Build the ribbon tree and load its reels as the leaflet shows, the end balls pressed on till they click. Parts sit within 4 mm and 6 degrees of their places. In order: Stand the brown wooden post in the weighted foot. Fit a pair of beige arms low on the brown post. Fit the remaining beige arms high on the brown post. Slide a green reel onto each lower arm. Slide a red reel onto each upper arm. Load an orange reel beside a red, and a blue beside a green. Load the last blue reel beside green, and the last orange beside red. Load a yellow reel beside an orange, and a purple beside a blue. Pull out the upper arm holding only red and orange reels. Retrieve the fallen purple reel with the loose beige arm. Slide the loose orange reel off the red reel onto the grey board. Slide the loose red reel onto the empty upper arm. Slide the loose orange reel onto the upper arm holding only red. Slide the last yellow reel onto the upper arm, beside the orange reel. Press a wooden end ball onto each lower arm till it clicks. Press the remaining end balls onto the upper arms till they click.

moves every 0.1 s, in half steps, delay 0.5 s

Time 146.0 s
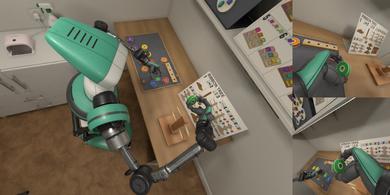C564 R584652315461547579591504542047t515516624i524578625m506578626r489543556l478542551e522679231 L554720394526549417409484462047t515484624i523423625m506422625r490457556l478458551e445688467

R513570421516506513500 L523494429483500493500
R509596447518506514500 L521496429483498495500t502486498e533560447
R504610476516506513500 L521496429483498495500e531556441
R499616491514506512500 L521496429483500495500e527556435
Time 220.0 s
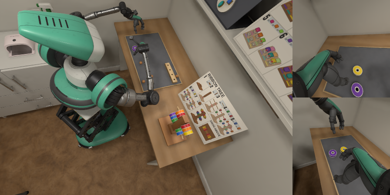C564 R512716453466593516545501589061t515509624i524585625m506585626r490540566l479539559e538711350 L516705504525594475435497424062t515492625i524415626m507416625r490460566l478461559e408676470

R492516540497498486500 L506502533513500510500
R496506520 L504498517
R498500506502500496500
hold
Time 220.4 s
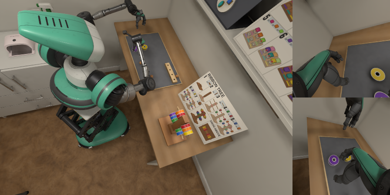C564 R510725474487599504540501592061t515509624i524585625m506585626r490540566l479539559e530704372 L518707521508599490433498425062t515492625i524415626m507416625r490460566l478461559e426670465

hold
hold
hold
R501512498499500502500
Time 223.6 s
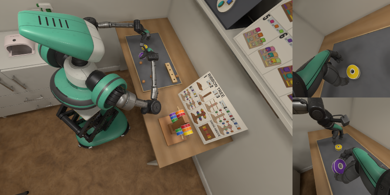C564 R525716440450583525548502588047t515515624i524577625m506577625r490541557l478541551e541712332 L530727496501600500433500426062t515492625i524415626m507416625r490460566l478461559e429678462

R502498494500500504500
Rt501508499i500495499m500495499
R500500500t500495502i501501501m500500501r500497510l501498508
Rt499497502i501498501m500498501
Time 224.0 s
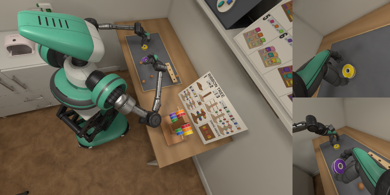C564 R531710425437570534551505586047t515515624i524577625m506577625r490543556l478541551e540709311 L531729492500600501433501426062t515492625i524415626m507416625r490460566l478461559e430679462

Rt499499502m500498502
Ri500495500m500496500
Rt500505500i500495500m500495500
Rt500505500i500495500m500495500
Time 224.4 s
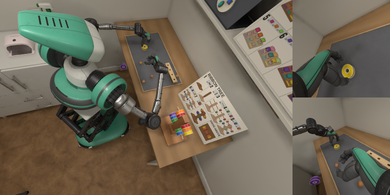C564 R532709424435567535552506586024t516530622i523568624m506568624r490543556l478541552e539709308 L532729492500600500433500426062t515492625i524415626m507416625r490460566l478461559e430679462

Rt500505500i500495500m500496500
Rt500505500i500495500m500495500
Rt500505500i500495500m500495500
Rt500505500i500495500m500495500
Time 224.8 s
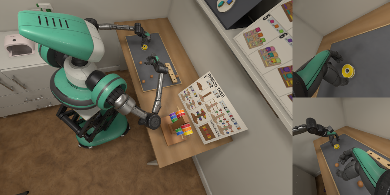C564 R532710424435567535551506586024t515527625i524566625m506566625r490540566l479539559e539709308 L532729492500600500433500426062t515492625i524415626m507416625r490460566l478461559e430679462

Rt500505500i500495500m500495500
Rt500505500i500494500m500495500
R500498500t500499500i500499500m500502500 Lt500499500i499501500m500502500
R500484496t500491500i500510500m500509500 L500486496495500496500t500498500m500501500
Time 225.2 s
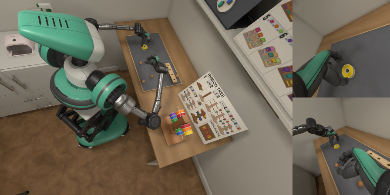C564 R532710424435567535551506586011t515534625i524560625m506560625r490540566l479539559e539709308 L532729492500600500433500426062t515492625i524415626m507416625r490460566l478461559e430679462

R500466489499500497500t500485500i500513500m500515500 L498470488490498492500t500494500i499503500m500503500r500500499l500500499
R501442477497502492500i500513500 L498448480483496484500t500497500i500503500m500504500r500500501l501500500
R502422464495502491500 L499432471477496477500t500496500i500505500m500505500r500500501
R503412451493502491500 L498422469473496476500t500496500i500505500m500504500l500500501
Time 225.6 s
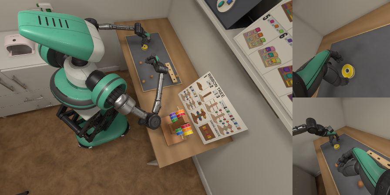C564 R532710424435567535551506586000t515540625i524553626m506554625r490540566l479539559e539709308 L532729492500600500433500426062t515492625i524415626m507416625r490460566l478461559e430679462

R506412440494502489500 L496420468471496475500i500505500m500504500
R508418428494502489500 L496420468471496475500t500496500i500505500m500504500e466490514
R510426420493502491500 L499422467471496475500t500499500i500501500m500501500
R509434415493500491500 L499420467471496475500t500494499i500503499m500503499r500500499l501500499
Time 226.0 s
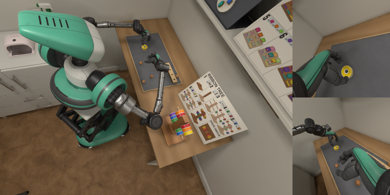C564 R533700420438570534553505585027t515526625i524567626m506568625r490540566l479539559e541706307 L532721488509599491434499425054t515488625i523418626m506419626r490460566l479461559e427678463

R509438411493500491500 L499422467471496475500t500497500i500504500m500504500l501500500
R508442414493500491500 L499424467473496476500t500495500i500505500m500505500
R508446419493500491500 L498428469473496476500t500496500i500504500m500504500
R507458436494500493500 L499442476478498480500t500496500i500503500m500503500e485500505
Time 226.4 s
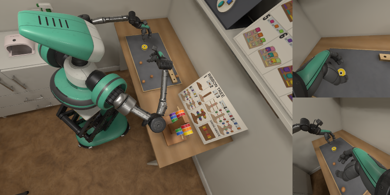C564 R535682406444577532555504583030t515525625i524569626m506569625r490540566l479539559e544695302 L532703481528592472436496423044t515483625i523425626m506425625r490460566l478461560e420677466

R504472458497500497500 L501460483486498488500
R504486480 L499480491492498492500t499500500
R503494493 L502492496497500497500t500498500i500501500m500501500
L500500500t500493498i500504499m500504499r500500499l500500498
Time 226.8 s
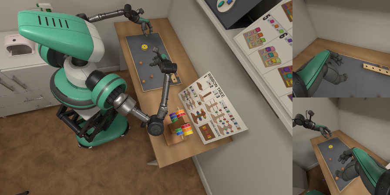C564 R537669388451582530556504582030t515524625i524569626m506569625r490540566l479539559e543694298 L532686473546577456438493422035t515479624i523429625m506429625r490460566l479461560e415677468

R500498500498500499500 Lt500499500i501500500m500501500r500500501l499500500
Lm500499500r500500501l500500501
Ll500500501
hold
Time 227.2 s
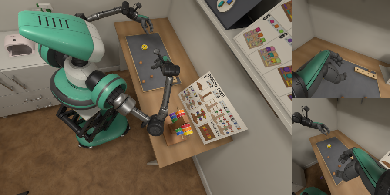C564 R538664380453583529557504582030t515524625i524569626m506569625r490540566l479539559e543693297 L533678469553568450438491422030t515476624i523431625m506431625r490460566l479461560e413677469

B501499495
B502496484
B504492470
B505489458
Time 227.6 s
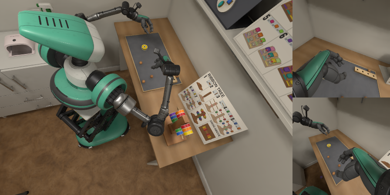C564 R538664380453584528557504582030t515524625i524569626m506569625r490540566l479539559e543692297 L533678469553568450438491422027t515474624i524432625m506432625r490460566l479461560e413677469

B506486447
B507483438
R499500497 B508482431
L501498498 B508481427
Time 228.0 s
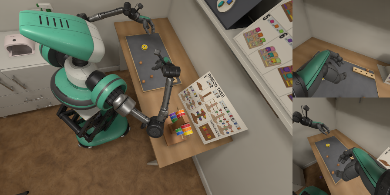C564 R540664376454584530560504580030t515524625i524569626m506569625r490540566l479539559e543692294 L537678466552568448436491424028t515475624i524432625m506432625r490460566l478461560e416677469

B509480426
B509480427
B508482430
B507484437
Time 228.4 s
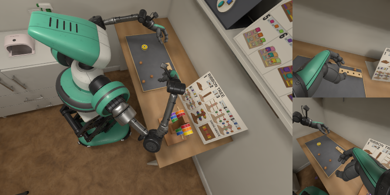C564 R550664355460584537572504569030t515524625i524569626m506569625r490540566l479539559e539692276 L562678444542568440424491436028t515475624i524432625m506432625r490460566l478461560e441677468

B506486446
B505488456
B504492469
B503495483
